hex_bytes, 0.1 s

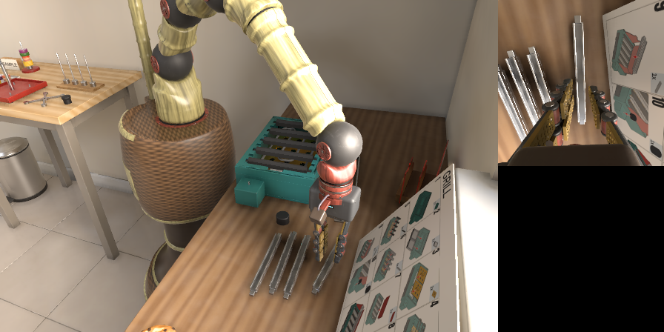R 142 623 578, 0 100 0, 86 0 -51, 25. Base. Camera 1458, -3 55 83, 100 6 0

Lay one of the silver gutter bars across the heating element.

805802855800800800D06800800800
